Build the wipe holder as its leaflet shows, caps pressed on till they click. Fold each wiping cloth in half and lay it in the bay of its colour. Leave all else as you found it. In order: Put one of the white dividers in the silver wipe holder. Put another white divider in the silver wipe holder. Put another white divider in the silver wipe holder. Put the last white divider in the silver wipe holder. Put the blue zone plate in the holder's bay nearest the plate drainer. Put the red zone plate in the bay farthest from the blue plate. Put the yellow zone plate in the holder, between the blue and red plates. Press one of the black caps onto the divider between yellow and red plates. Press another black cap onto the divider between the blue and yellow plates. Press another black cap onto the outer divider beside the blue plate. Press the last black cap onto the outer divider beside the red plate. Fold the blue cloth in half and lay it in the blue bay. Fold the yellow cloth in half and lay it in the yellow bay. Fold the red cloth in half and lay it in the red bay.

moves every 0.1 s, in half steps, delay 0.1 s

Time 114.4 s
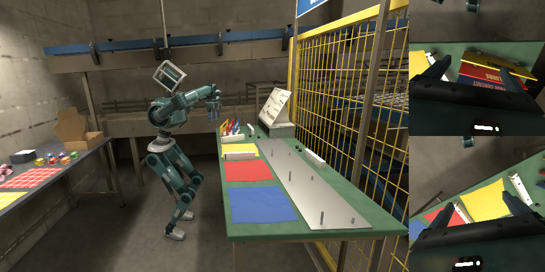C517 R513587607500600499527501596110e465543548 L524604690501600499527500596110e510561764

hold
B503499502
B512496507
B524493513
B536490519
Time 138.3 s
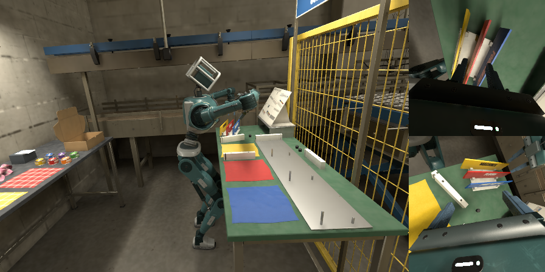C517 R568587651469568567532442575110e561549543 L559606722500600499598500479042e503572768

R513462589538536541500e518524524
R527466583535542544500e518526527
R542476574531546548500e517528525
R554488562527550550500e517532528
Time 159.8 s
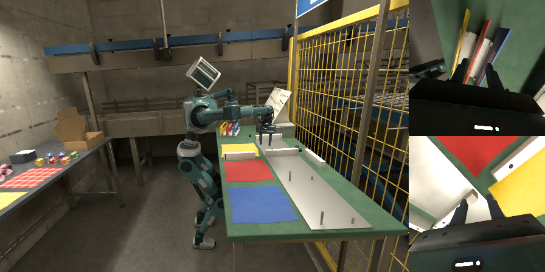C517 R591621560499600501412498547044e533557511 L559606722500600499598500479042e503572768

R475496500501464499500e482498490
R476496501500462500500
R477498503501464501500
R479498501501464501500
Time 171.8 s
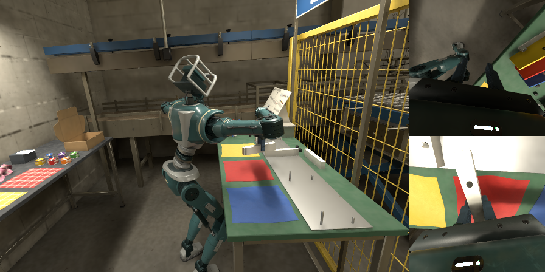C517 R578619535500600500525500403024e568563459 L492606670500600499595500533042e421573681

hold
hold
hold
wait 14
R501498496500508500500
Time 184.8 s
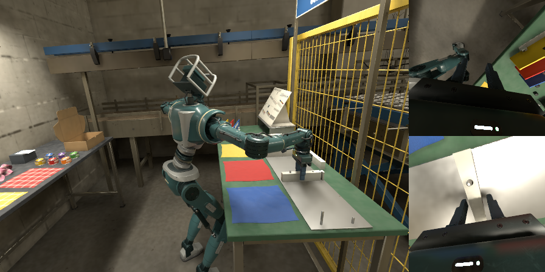C517 R613636483500600500503500600044e549577443 L492606670500600499594500533042e421573681

R513424510500490500500
R521444521501480501500
R531474531500470503500
R535490535499466501500
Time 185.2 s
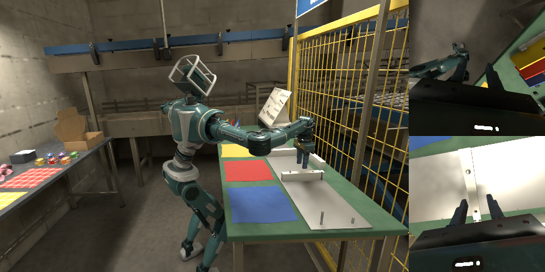C517 R617623487500600501491499600044e552575445 L492606670500600499594500533042e421573681

R537494537500466500500
R535496535501466499500
R535496535500466500500
R535494535500466500500
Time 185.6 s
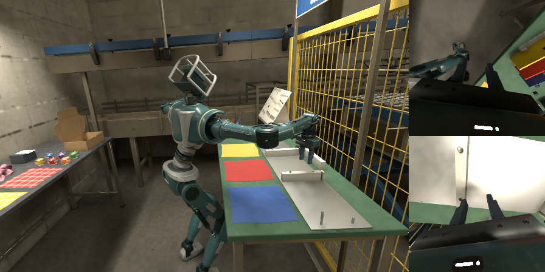C517 R625621495499600500465500594044e561571451 L492606670500600499594500533042e421573681

R535494535500466500500e535480535
R534496534501466499500e531478534
R532496535503466500500
R532498535500466500500
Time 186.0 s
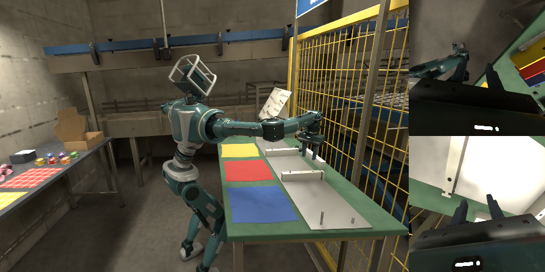C517 R632620503499600500441499581044e569566459 L492606670500600499594500533042e420572681

R532500535500466500500
R532500535501466499500
R531502537501466499500
R530502535501466499500
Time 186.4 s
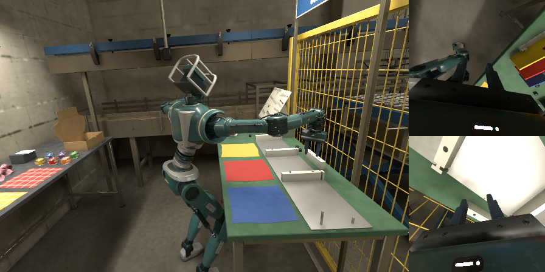C517 R640620511498600500422499563044e576564468 L492606670500600499594500533042e420572681

R530502535500466500500
R530502535500466500500
R531502537501466499500
R531502537501466499500
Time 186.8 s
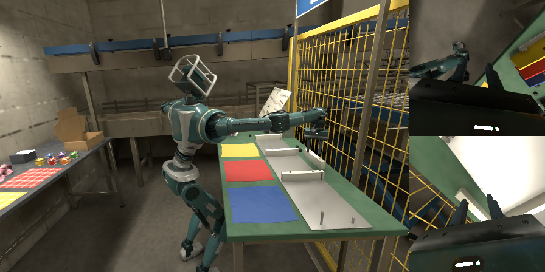C517 R646621520498600500408498540044e582564478 L492606670500600499594500533042e420572681

R530502535501466499500
R530502535501466499500
R531502534500466497500
R525502528499474499500
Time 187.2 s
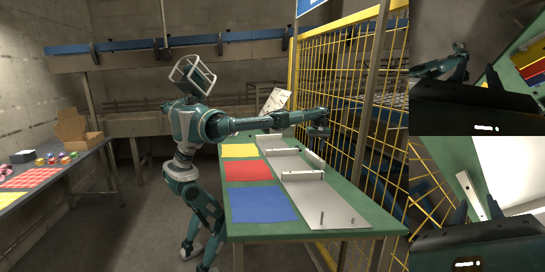C517 R653621528498600501401498514044e586565490 L492606670500600499594500533042e421572681

R518500518500482500500
R508500508501490499500
hold
hold
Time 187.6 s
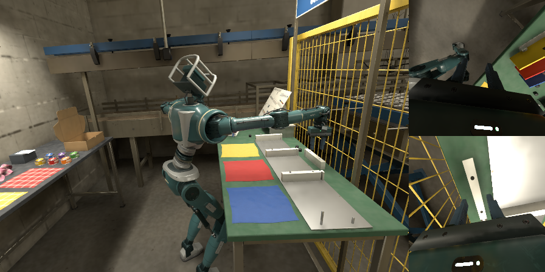C517 R656622531498600500400498502044e589566498 L492606670500600499595500533042e421572681

R501500501
hold
hold
hold
R500524506500498500500e503504506
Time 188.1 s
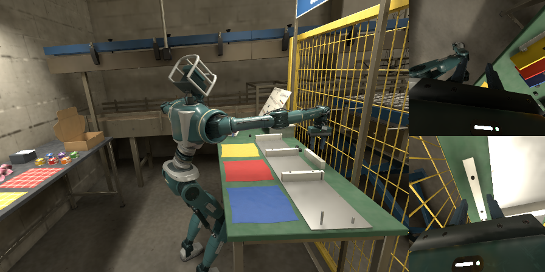C517 R656622531499600500400499502044e589566498 L492606670500600499594500533042e421572681

R501548510499496499500e503512508
R501558510
R500558506
R500558503
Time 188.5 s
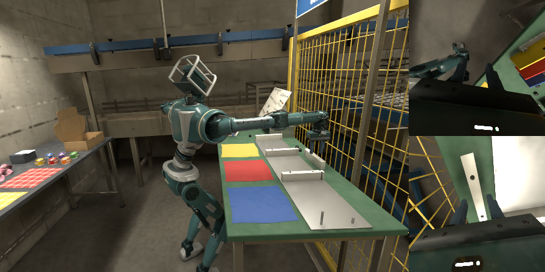C517 R656630533499600500400499500044e589569499 L492606670500600499594500533042e421573681

R500554500
R500532500
hold
hold
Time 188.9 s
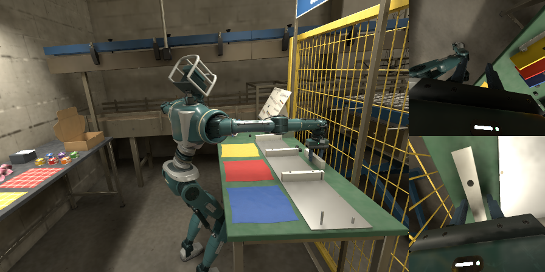C517 R656641533499600500400499500044e589574500 L492606670500600499594500533042e421573681

hold
R501500499
R501500499500500500460
R500500500500500500460
R499500501500500500462
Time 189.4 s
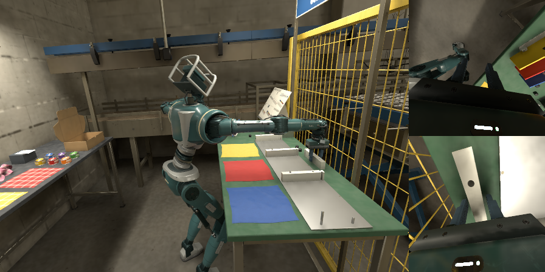C517 R656641533499600500400499500037e589574500 L492606670500600499594500533042e421573681

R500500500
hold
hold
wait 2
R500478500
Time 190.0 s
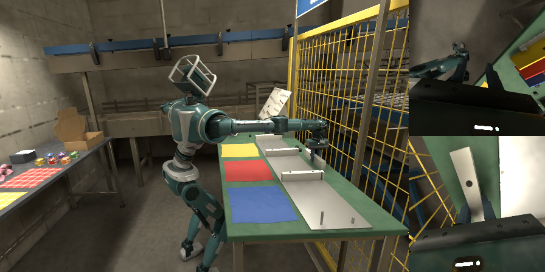C517 R656641533499600500400499500024e589574500 L492606670500600499594500533042e421573681

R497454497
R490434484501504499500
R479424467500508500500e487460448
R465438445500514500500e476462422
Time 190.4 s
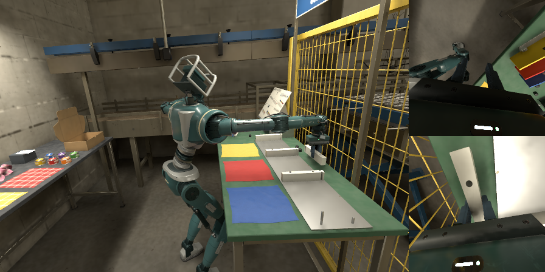C517 R655632532500600500400500501024e589570496 L492606670500600499594500533042e421573681

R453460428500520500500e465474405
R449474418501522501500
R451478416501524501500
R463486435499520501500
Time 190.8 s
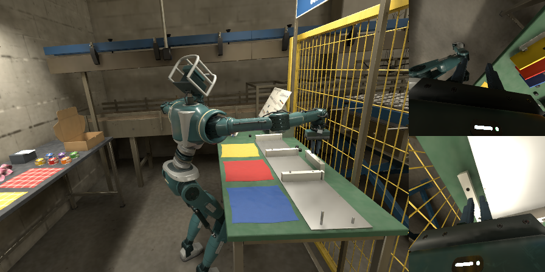C517 R646621517501600500401501515009e581564477 L492606670500600499594500533042e420573681

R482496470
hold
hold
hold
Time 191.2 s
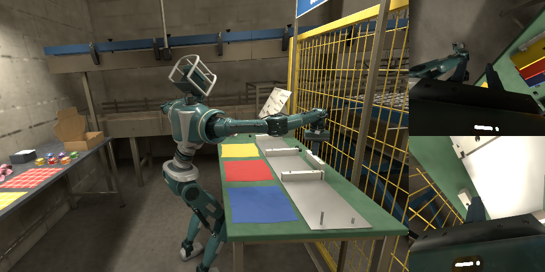C517 R642619508501600500403501524000e576565468 L492606670500600499594500533042e421573681

R516502524500492500540
R531504548500484500540
R537506557500482500540
R535506555500482500532
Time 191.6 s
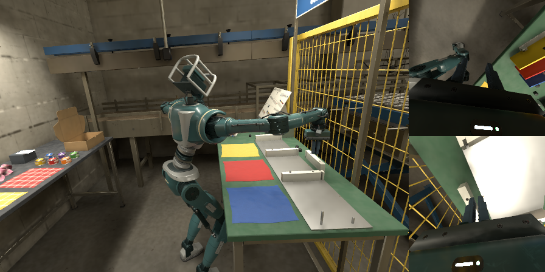C517 R645620514500600500402500518012e580564474 L492606670500600499594500533042e421573681

R537504557500482500500
R535504552501484499500
R520504531501490499500
hold
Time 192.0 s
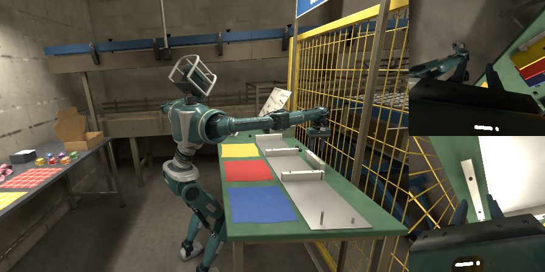C517 R653621526500600500400500504044e586565489 L492606670500600499594500533042e421573681

R500500500
hold
hold
R501524504500502500500
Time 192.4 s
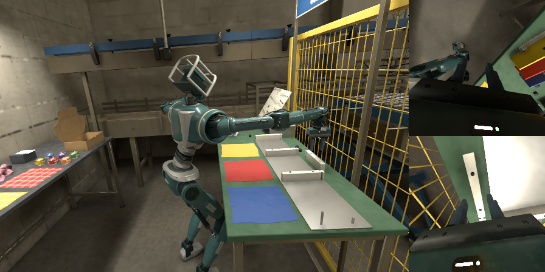C517 R653621527500600500400500503044e587565490 L492606670500600499595500533042e421573681

R504550507499504501500
R504562507499504501500e504516516
R503560506e506520511
R500558503e503524506
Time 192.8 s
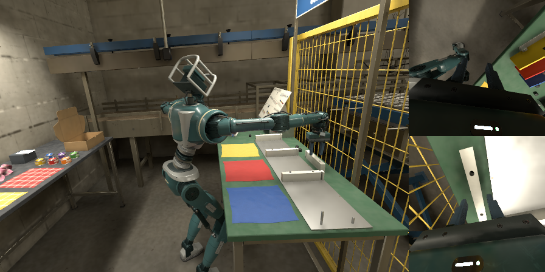C517 R654631529500600500400500505044e588568493 L492606670500600499594500533042e421573681

R500556500
R500534500
R500510500
hold
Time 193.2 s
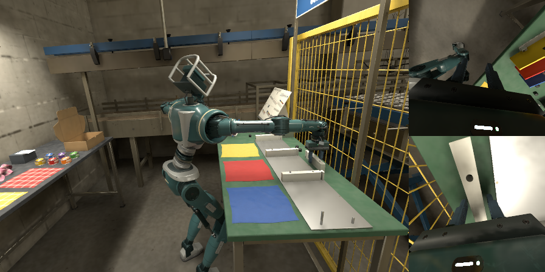C517 R654641529500600500400500505044e588573494 L492606670500600499594500533042e421572681

hold
R500500500500502500460
R500500500500502500460
R500500500500500500462
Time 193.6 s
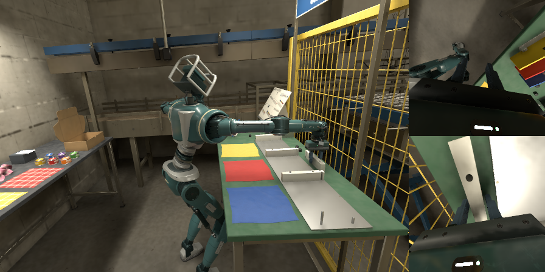C517 R654641529500600500400500506033e588573494 L492606670500600499594500533042e420572681

hold
hold
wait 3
R500484500
R500464500
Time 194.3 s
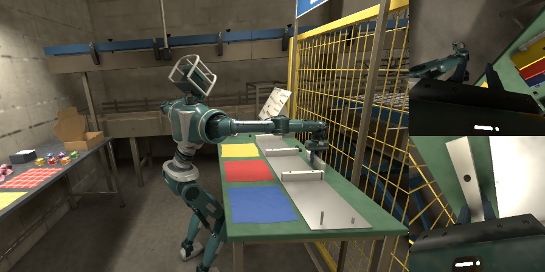C517 R654641529500600500400500506024e588573494 L492606670500600499594500533042e421572681

R500442500
R496430496
R486432480500504500500
R476446462500510500500
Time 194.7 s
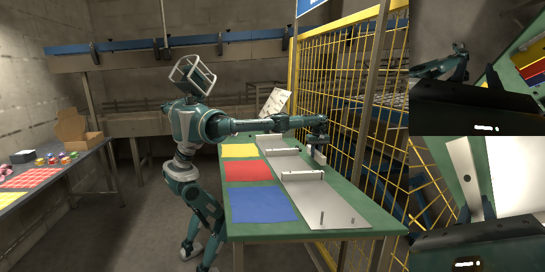C517 R654630529500600500400500506024e587568492 L492606670500600499594500533042e421572681

R468464448500514500500
R462478439500516500500e469488429
R459486436501516501500e463490429
R459488436501518501500
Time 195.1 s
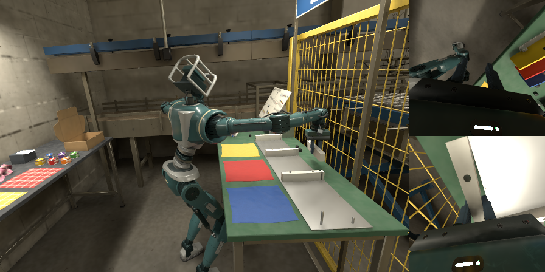C517 R647621518501600500401501516024e582565478 L492606670500600499595500533042e421573681

R463490435499520501500
R466494435499520501500
R468498433500522500500
R469498432500524500500
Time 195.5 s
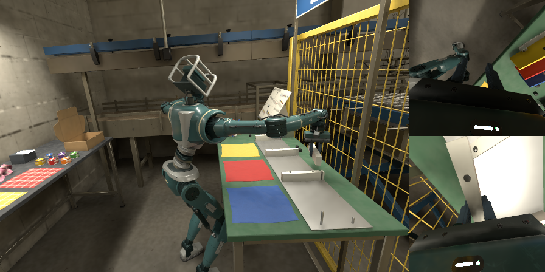C517 R639620503500600500405500530024e573566464 L492606670500600499594500533042e421573681

R469498429501524501500
R468500431501524501500
R469500432499526501500
R469498432499526501500
